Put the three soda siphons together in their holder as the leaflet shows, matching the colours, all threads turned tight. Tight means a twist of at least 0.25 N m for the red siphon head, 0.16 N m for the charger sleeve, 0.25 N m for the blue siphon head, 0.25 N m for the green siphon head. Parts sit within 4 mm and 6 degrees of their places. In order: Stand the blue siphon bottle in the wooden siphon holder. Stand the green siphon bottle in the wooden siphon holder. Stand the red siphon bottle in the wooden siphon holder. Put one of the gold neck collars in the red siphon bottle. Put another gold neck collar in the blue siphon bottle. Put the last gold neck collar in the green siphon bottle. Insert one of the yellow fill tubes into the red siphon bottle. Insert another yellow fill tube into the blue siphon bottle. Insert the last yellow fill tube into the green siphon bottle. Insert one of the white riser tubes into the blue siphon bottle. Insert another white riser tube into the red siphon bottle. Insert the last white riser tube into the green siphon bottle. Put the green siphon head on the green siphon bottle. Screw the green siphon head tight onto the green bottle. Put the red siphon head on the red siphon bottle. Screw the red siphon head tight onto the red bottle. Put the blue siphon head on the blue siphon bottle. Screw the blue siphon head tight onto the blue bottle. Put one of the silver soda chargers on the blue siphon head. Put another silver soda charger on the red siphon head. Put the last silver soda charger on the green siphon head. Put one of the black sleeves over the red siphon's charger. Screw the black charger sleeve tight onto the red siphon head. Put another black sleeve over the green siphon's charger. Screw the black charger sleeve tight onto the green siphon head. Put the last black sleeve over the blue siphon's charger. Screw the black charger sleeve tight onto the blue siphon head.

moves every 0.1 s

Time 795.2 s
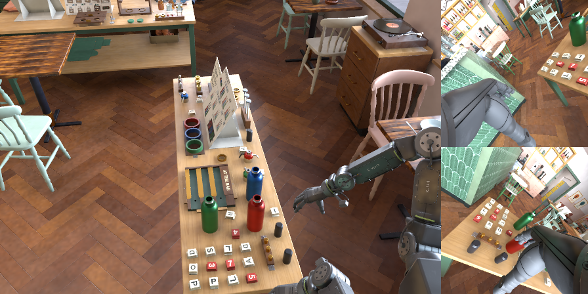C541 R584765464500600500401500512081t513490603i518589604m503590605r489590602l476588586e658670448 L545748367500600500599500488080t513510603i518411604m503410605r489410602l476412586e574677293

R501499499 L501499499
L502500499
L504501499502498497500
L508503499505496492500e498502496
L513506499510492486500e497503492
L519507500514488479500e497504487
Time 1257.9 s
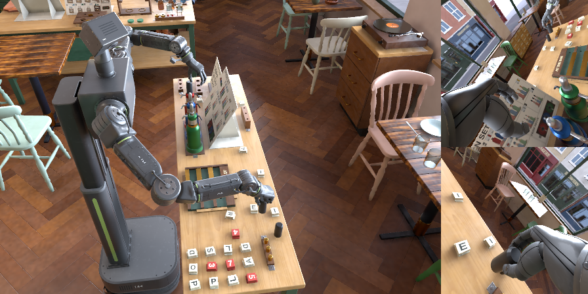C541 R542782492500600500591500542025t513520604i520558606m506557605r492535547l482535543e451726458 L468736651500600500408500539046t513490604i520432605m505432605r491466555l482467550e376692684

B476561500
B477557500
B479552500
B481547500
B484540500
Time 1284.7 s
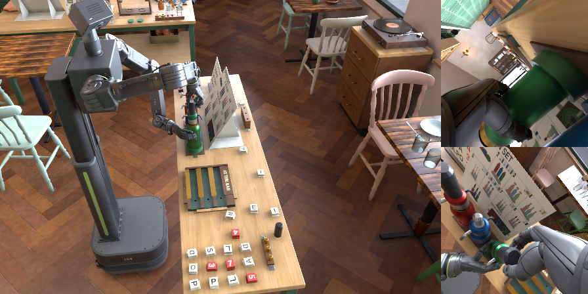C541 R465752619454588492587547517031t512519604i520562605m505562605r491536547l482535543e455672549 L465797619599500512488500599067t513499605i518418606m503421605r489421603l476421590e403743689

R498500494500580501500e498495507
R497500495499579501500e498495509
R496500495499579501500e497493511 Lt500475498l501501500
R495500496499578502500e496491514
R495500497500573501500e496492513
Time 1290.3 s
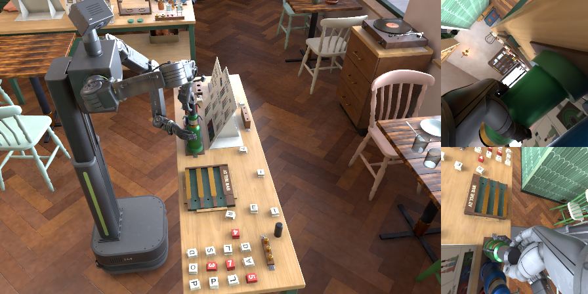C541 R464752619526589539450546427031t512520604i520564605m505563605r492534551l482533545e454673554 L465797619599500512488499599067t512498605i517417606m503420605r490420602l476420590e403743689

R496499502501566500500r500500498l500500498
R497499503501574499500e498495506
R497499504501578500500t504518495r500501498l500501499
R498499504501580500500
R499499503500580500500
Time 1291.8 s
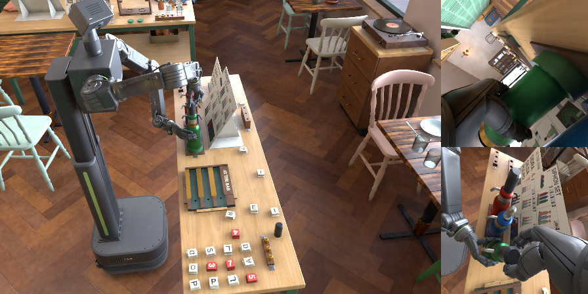C541 R465752619472588462551547572030t512520604i520564605m504562605r492536547l482535543e455672551 L465797619599500512488500599067t513499605i517417606m503421605r489421602l476421590e402743689

R502499496500580500500e500499496
R501499495500580500500e501503497
R500499495500580500500e500500499
R500500495500580500500e499497504
R499500495499580501500e498494507
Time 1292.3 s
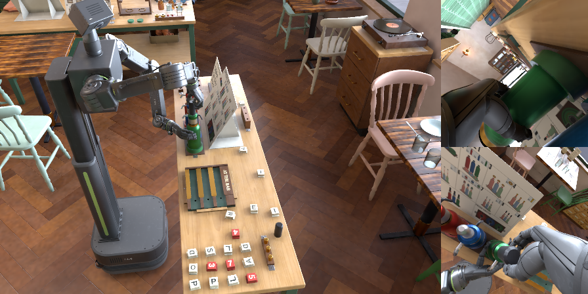C541 R465753619454588507588547489030t512520604i520564605m504562605r492536547l482535543e455671549 L465797619599500512488500599067t513499605i517417606m503421605r489421602l476421590e403743689

R497500495500580501500e498495509 Li501504501l500502501
R496500495500580501500e497494510
R496500496500579501500e496492513 Ll500503501
R495499497500573501500e495490514 Ll501504501
R495499498500563501500t502515496i499492499m501492498e492484518
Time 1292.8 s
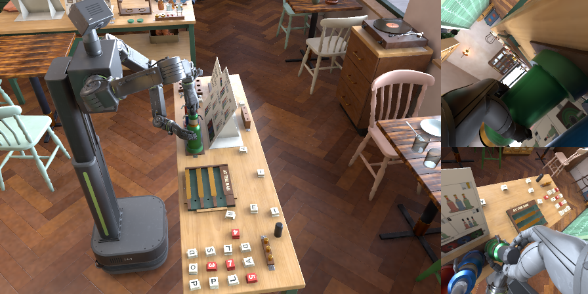C541 R464753619482588544534547419030t513520604i520564605m504562605r492536547l482535543e453668553 L465797619599500512488499599067t513499605i517417606m503421605r489421602l476422590e403743689

R497499499500544501500t501505499i500497499m500497499e492484516 Lr500504501l500502501
R498499499t500499500i500501500m500501500
Rt500499500m500501500
Rt501498500i499502500m500502500
Rt501498500i500502500m500503500 Lr500503500l501504501
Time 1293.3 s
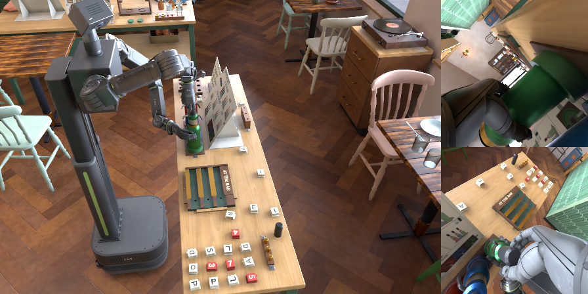C541 R464753619495588547509547412036t512517604i520566605m504564605r492536547l482535543e451663557 L465797619599500512488499599067t513498605i518417606m503421605r489420603l476421590e403743688

Rt501497500i500504500m500504500
Ri500502500m500504500
Ri500499500
Rt500499500m500501500
R499500499500498500500t500497500m500499500r500499504l500499501
R500500499500485500500m501499500r500499503l500498504
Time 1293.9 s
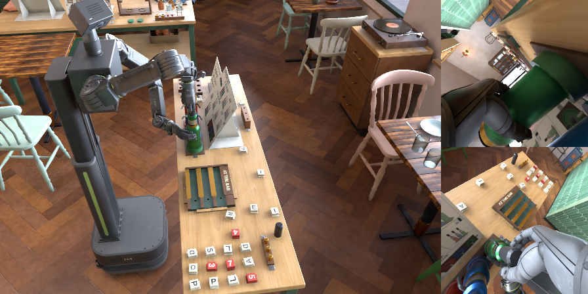C541 R464753619495588547509547412041t513514604i520567605m504568605r492535548l482535543e451663557 L465797619599500512488499599067t513498605i518417606m503421605r489420603l476421590e403743688

R501500499500469500500l500499503
R502499500500452500500r500498503l501499505
R503499501500440499500e507514486
R503499502501433499500l501499502
R502500502501430499500r500500502l500500501
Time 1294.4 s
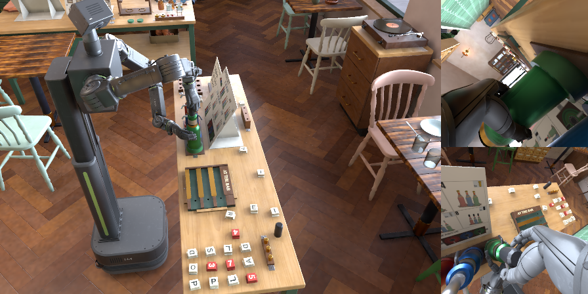C541 R465752619469588535558547434043t513512604i520567605m505567605r492533553l482533549e453667553 L465797619599500512488499599067t513498605i518417606m503421605r489420603l476421590e403743688

R501500503501429499500l500500501
R500500503500429499500e504511491
R499499504500429499500r500501501
R499499503500430499500e503510496
R498499503501435499500
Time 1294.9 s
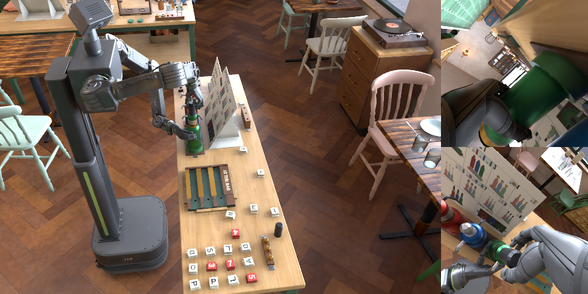C541 R464753619453588494587547510043t513512604i520567605m505567605r492534555l482533550e455672550 L465797619599500512488499599067t513498605i518417606m503421605r489420603l476421590e403743688

R498499502501443499500
R498500501501461500500
R498500500500478500500
hold
hold
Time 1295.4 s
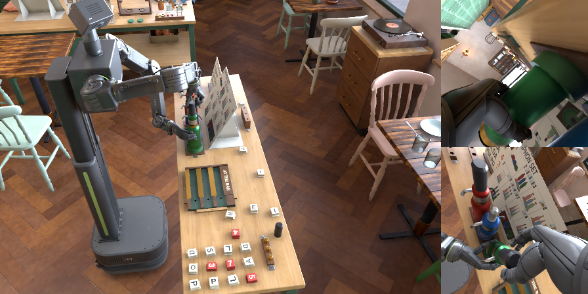C541 R465753619462588472571547553043t513512604i520567605m505567605r492534555l482533550e456675549 L465797619599500512488499599067t513498605i518417606m503421605r489420603l476421590e403743688

hold
hold
R499499498t500503500i500497500m500498500 Lt501471497i499506501m501509500r500505500l500502501
R498499496t500505500i500495500m500495500 Lt501467496i499509502m501511500
Ri500495500 Lt501466496l500503501
R498499497500503500500t500504500i500495500m500496500 Lr501506501
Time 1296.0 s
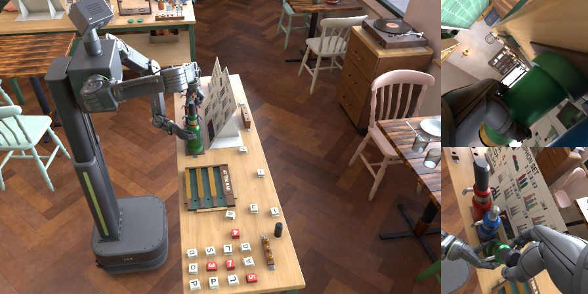C541 R464753619462588472570547553035t513515604i520563605m505564605r492534555l482533550e456675548 L465797619599500512488499599067t513498605i517416606m504421606r489420602l476421590e403743688

R499500497500517500500t500504500i500495500m500498500e499496501
R500500497500535500500i499498500 Lt502466495l501503501
R500500496500554500500t501515497i499493498m500492498r500500498l500500499e497489504
R500500495500566500500t503526492i498488497m499487496l500500498e497489506 Lm500511499r500504500
R499500495500567500500t503520495i499490498m499489497r500500497l501500498e496487507
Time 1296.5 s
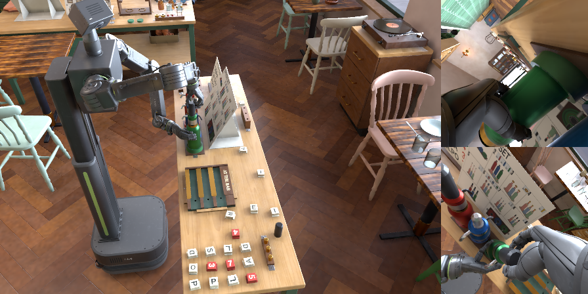C541 R464753619454588493587547514031t512518604i520560605m505564605r492534554l482533549e455672549 L465797619599500512488499599067t513498605i518416606m504421606r490420603l476421590e403743688

R498500495500561500500t503520494m500488496l501500498
R498500496500543501500t503523493i498489497m500486496r500500498l501500498
Rt503526491i498487496m500484495r500500498l500500498
Rt505527490r500500498l500500498
Rm499483494r500500498l500500498
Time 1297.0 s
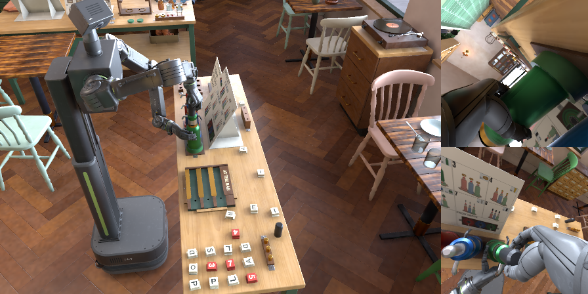C541 R464753619457589519582546466030t510519604i521559605m506564605r492534550l483533546e454669551 L465797619599500512488499599067t512498605i518416606m503421606r490420603l476421590e403743688

Rt507527491r500500498
hold
R498500498500502501500
R498500498500511501500t509527490r499501499l500501499
R497500498500521502500
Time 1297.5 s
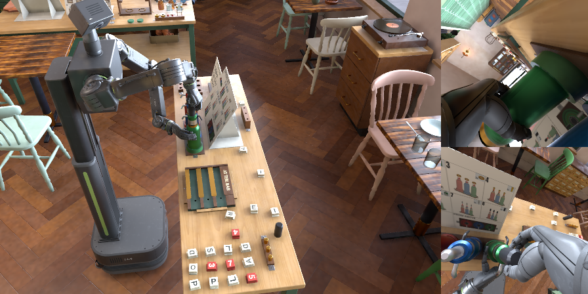C541 R464753619459589521580546461030t510519604i521559605m506564605r492534548l482534544e454668551 L465797619599500512488499599067t512498605i518416606m503421606r490420603l476421590e403743689

R497500497500529502500
R497500497500531502500
R497500498500524502500
Rt510527490i497487496m498482494r500501499l500501499
hold
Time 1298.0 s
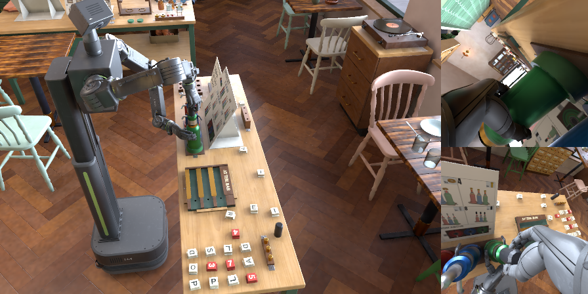C541 R464753618468589533564546438029t512520604i521558605m506564604r491535547l482535543e454668552 L465797619599500512488499599067t512498605i518415606m503421606r490420602l476421590e403743689

hold
hold
hold
R497499499501506502500e500499500
R497499498501511502500
R497499498501515501500
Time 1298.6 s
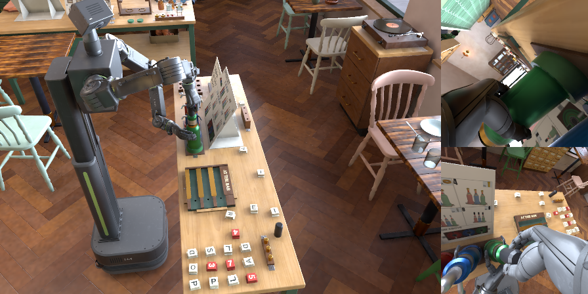C541 R464753618469589534560546435029t512520604i521558605m506564604r491535547l482535543e453668553 L465797619599500511489499599067t512498605i518415606m503421606r489420602l476421590e403743688

R497500499501515501500
R497500499501512502500t509526491r500501500 Lt504467495r500506500l501504502
hold
hold
Ll502506502
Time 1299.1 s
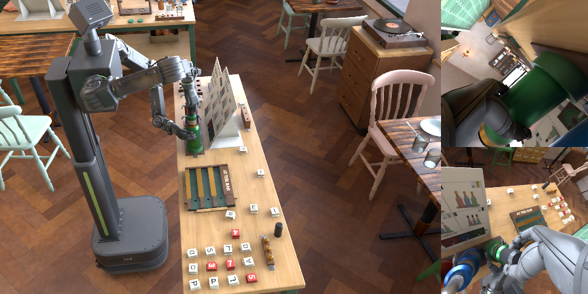C541 R464753618474589538551546427028t512520604i521558605m507564604r492536547l482535543e453667553 L465797619599500511489499599067t513498605i518416606m503421605r489420602l475421590e403743688

hold
Lr500506501l503504501
Rt503518493i498493498m498487496 Lt503468496i498510502m500510500
R499499500t495501500i501500500m500497499 Lt503470497i498508502l504503501
Rt493493501i501503501m501502500
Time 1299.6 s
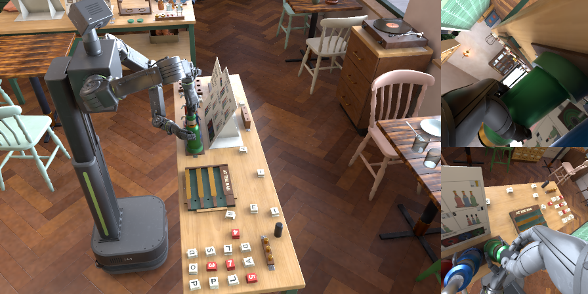C541 R464753618474589539550547427021t521526603i519555604m505563604r492536547l482535543e453668553 L464797619599500511489499599067t512498604i517416606m503421606r489421603l475422591e402743688

Rt493493501i501504501m501503500 Lt503472498i499507502m500509500r500504500
Rt494494500i500504500m501503500 Lt503473498i499507502m500508500
Rt496496500i500504500m501503500 Lt503474498i499506501
Rt498492500i500507500m500506500r500499501l500499501 Ll504503501
Rt498489501i499510501m499507501r500500503
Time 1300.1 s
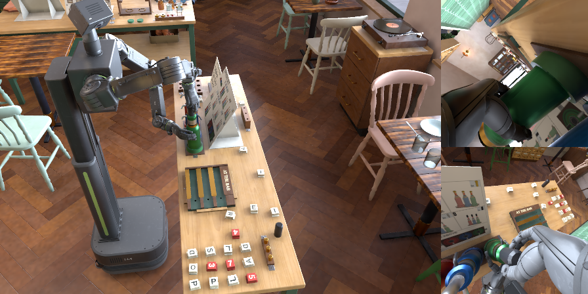C541 R464753619474588539549547427036t514516604i521561604m507568604r492536547l482535543e453668553 L465797619599500512488499599068t513499604i517415605m503421606r489421602l475422591e403743688

Rt498492501i499510501m499504501r500499503l500499503
Rt499497501i499505501m499500501r500499506 Lt501474499m500507500
R499497499t500501500i500501500m500497500l501499505 Ll504502501
R499487499i500498500m500496500r500499504 L500499499500497500500
R499475499500499500500r500500502l500499503 L500499499500493500500
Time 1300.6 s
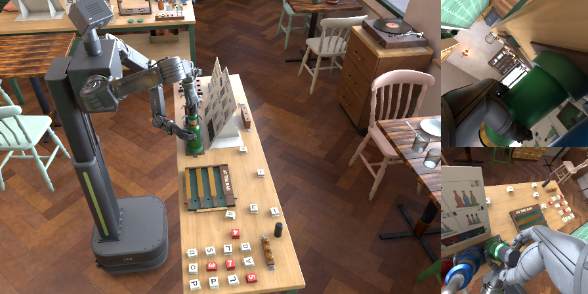C541 R464752618473588539549548427048t513510605i520570605m506570605r492534554l482533548e453667552 L465797619599500513487499599068t513500605i517415606m503422606r489421602l475423591e403743688

R499463499500495500500r500500501 L500500499500489500500
R499458500500490500500l500500501e493479491 L500500499500486499500
R500463500500480500500e494483492 L500500498500487499500
R501472501500471500500 L500500499500489500500t500473498i499505501l505501500
R501481501500464500500 L500500500499492500500
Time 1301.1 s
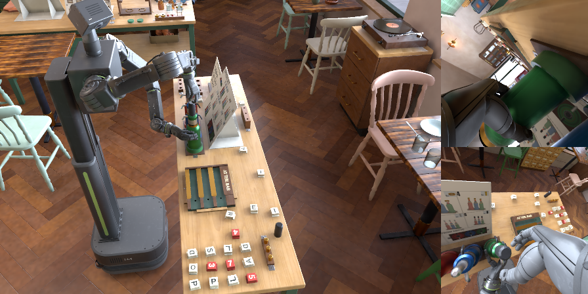C541 R464738618467588534562547437046t513510604i520569605m506568605r492534555l482533550e451661549 L465797619596500527473499596068t513500605i517415606m503422606r489421602l476423591e400748685

R501487502500461499500 Lt500480500i499504501m500505500r500502500l503501500
R500491502500460499500 Lt500493501i500501501m500502500r500501500l500501500
R500493502500460499500e502504494 Lt500501500i500499500m500499500r500499500l499500500
R500495501500461500500e502504495 Lt500501500i500498499m500499500r500499500l500499500
R500496502500464500500 Lt500501500m500498500r500498500l501498499
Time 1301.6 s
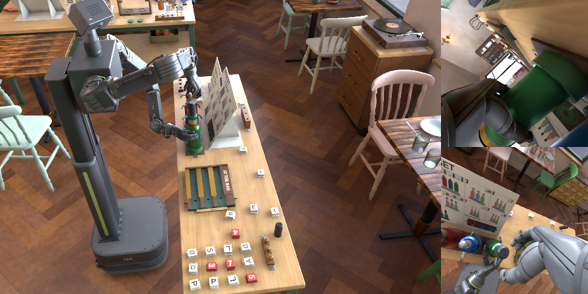C541 R464734618455588512585547478046t513510604i520569605m506568605r492534555l482533550e452661547 L465797619595500531469500595071t513502604i517415605m503420606r489420602l474422591e400749684

R499497501500470500500 Lt500502500m500498500r500497500l501497499
R499498501500477500500 Lm500498500
R499498500501485500500 Ll501497499
Li500501501
L499499499i500502501l501499499
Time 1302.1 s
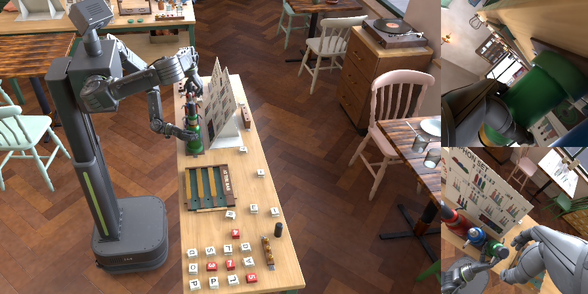C541 R464733619453588498588547505046t513510604i520569605m506568605r492534555l482533550e452663545 L465797619595500531469500595075t513504604i517414605m503418606r489417602l475419589e400749684

Li500504501
Ll501500500
L499499500501501500500i500503501
L499499500500503500500l501498499
L499499500500507500500l500499499
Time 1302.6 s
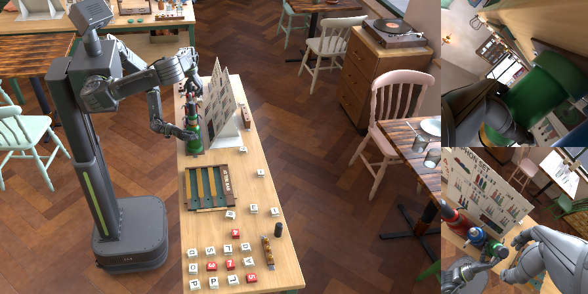C541 R464733618453588498588547506046t513510604i520569605m506568605r492534555l482533550e453663545 L465797619595500530470499595074t513504604i517416606m503418606r489417602l476419589e400748684

L499500501500511500500
L499500501500514500500i500503501l499500500
L499500502500513500500t501500500
L499500502500511500500t500499500i500497499m500502499r500502500l500501501
Li500496498m500504499r500504500
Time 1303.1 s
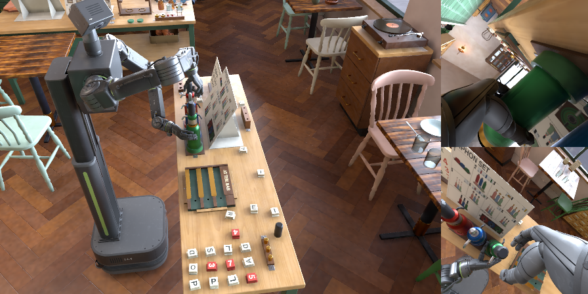C541 R464733618453588498588547505046t513510604i520569605m506568605r492534555l482533550e453663545 L465797619599500516484500599074t513505604i517416606m503419606r489418602l476421590e402745688

Lm500504500r500504500l501501500
Lm500505500r500504500l501499500
Lm500505500r500505500
Lt500498500m501500500r500501500l500501500
Lt500489501i500503501m500501500l500501500
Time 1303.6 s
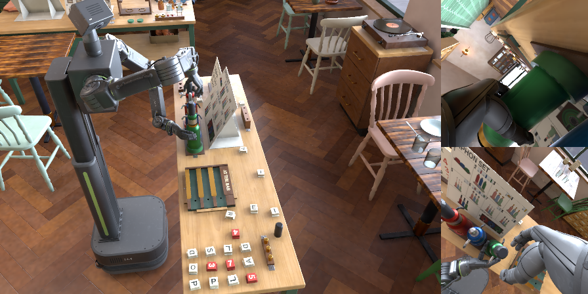C541 R464733618453588498588547505046t513510604i520569605m506568605r492534555l482533550e453663545 L465797619599500513487500599072t513503604i517415606m504423605r489422602l477422590e402744688

Lt500479501i500507502m500504500r500502500
Lt501475500i500511502m500507499
L499499499500497500500m500508499r500504500l500501501
L499499499500494500500i500510502m500509500l500503501
L499499498500490500500i500508501r501505500
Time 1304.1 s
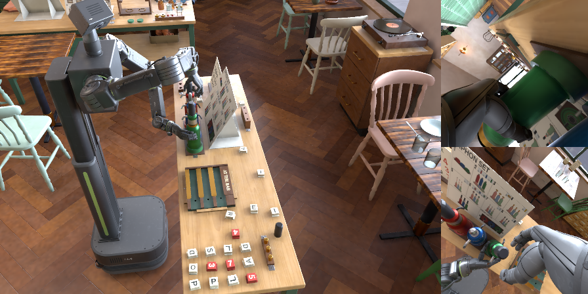C541 R464733619453588498588547505046t513510604i520569605m506568605r492534555l482533550e453663545 L465797619599500516484499599066t513500605i517418606m503423605r489422602l476422590e402745688

L499499498500487500500
L499499498500487500500
L498499498500489499500
L498500499500492499500t500477499i500505501m500509499r500505500
Lt500483500i500504501m500507499r500504500l501502501
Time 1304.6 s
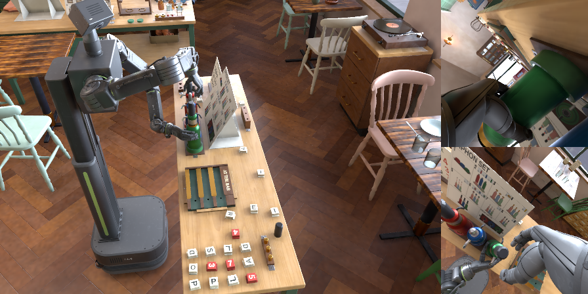C541 R464733618453588498588547505046t513510604i520569605m506568605r492534555l482533550e453663545 L465797619595500530470499595065t513499605i517420606m503423605r490422602l476422590e399748684

Lt500494500i500502500m500502500r500501500l500501500
Lt500501500i500501500m500499500r500499500l500499500
Lt500501500i500499500m500499500
Lt500501500i500498500m500498500r500498500l501500500
L499499499500500500500t500502500i500498500m500498500r500497500l500498499
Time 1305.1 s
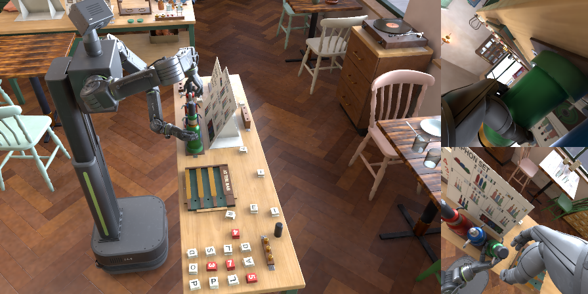C541 R464733618453588498588547505046t513510604i520569605m506568605r492534555l482533550e453663545 L465797619595500531469499595071t513502604i517417606m503421605r490420602l477421590e399749684

Lt500505500i500497499m500494500r500494500l500495498
Lt500505500i500496499m500494500r500494500l500492496
L499499500i501495498m500495500l500495497
Li501494498l500498499
L497499499i500497499
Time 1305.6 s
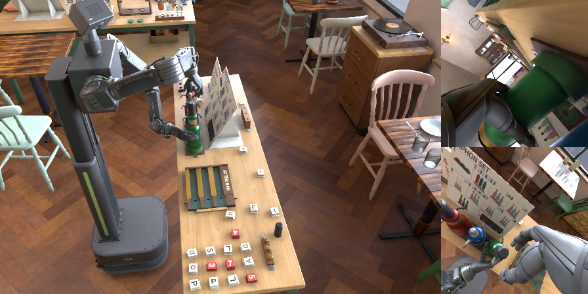C541 R464733619453588498588547505046t513510604i520569605m506568605r492534555l482533550e453663545 L465797619595500531469499595080t513508604i518411604m503414605r489414602l477415587e399749684

L489499496e500500499
L478499493500501500500i500501500
L466499493500506500500i500502501
L458500495500512500500i500503501l500501500
L458499498500515500500
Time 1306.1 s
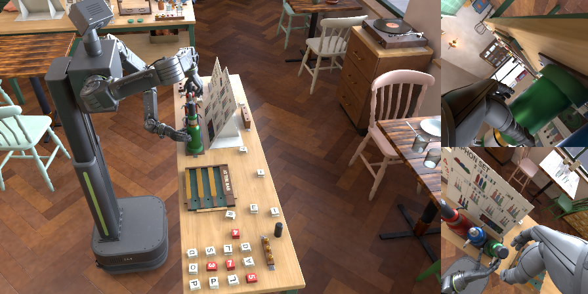C541 R464733618453588498588547506046t513510604i520569605m506568605r492534555l482533550e453663545 L455797617597500524476499597080t513508604i518413605m503414605r489414602l477415587e397749686

L462500500500516500500
L465499499l500501501
L466499497
L460500495e488503503
L454499493l500499500e480507502
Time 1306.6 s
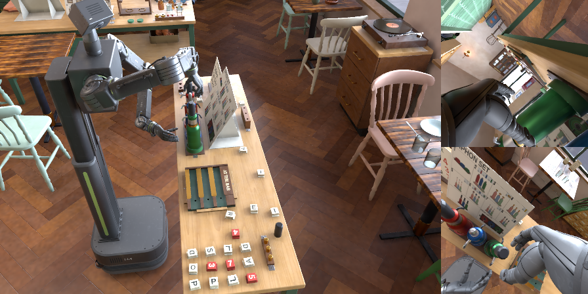C541 R464733619453588498588547505046t513510604i520569605m506568605r492534555l482533550e453663545 L440797616599500513487499599080t513508604i518414605m503414605r489414602l477416588e392747691

L448500493e472509501
L446499492e463511501
L445499492e457510501
L445499492e455509500
L446499492500501499500e456508498
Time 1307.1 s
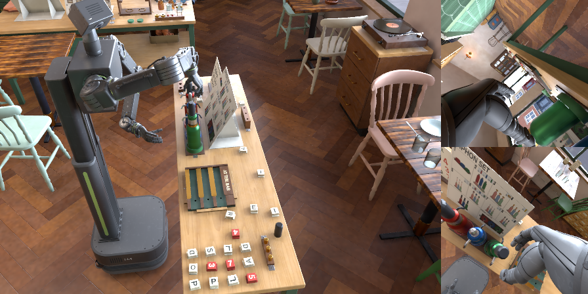C541 R464733619453588498588547505046t513510604i520569605m506568605r492534555l482533550e453663545 L419797613599501513487499599080t513508604i518414605m503414605r489414602l477416588e378751691

L448500493e458506497
L455500494e465504497
L465500495e471502497
L478499497
L488500498
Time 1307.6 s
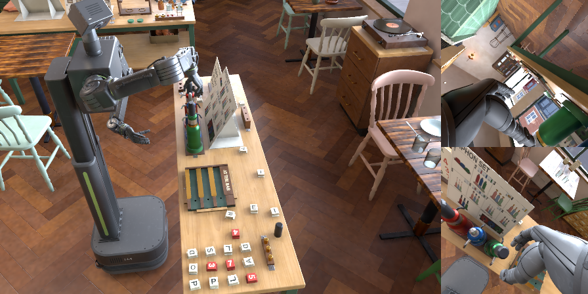C541 R464733619453588498588547505046t513510604i520569605m506568605r492534555l482533550e453663545 L405797612599500512488499599080t513508604i518414605m503414605r489414602l477416588e365753690

hold
L498500499
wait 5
L500500498
hold
hold
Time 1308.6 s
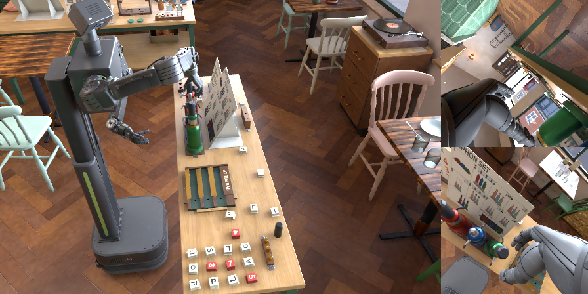C541 R464733619453588498588547505046t513510604i520569605m506568605r492534555l482533550e453663545 L404797611599500512488500599080t513508604i518414605m503414605r489414602l477416588e364753690

hold
hold
B501498500
B506490500
B512480500
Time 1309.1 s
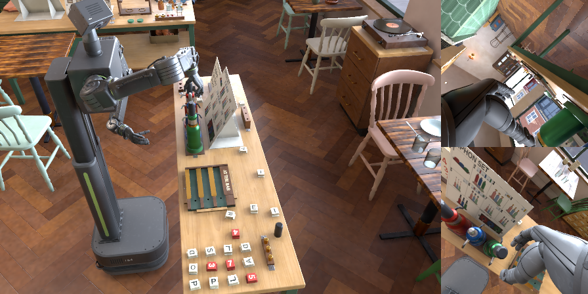C541 R465733617453588497588547505046t513510604i520569605m506568605r492534555l482533550e454663544 L405797610599500512488500599080t513508604i518414605m503414605r489414602l477416588e365753688

R502500495500500500500 B518470500
B523461500
B527454500
B530449499
B532446499
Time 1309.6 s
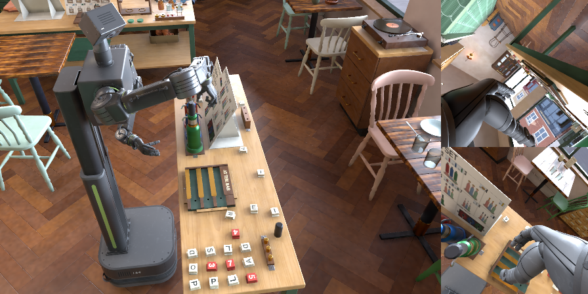C541 R483733594453588498588547505046t513510604i520569605m506568605r492534555l482533550e469663523 L423797587599500512488499599080t513508604i518414605m503414605r489414602l477416588e381753668

B533444500
B532445500
B530448500
B527454499
B523461500
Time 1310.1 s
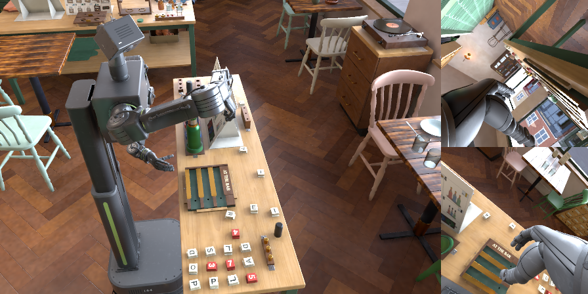C541 R503733567453588498588547505046t513510604i520569605m506568605r492534555l482533550e489663497 L443797561599500512488499599080t513508604i518414605m503414605r489414602l477416588e401753642

B518469500
B513478500
B507489500
hold
hold
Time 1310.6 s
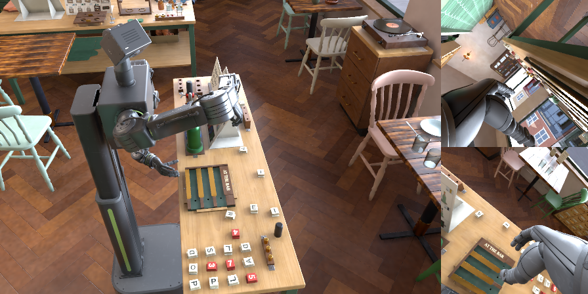C541 R508733561453588498588547505046t513510604i520569605m506568605r492534555l482533550e496663488 L448797554599500512488499599080t513508604i518414605m503414605r489414602l477416588e408753633

hold
R500500499
hold
hold
hold
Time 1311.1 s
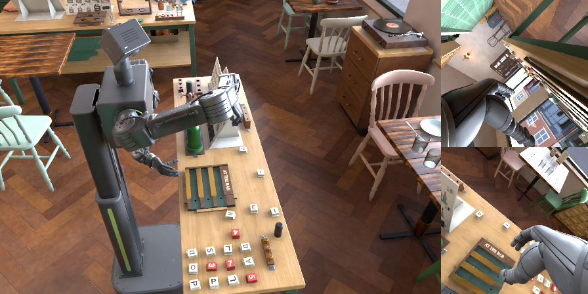C541 R508734561453588498588547505046t513510604i520569605m506568605r492534555l482533550e496663488 L448797554599500512488499599080t513508604i518414605m503414605r489414602l477416588e408753633

hold
R499500498
R504506491500500498500t500501500i500499500m500499500
R511514480500500497500
R519523467501500495500
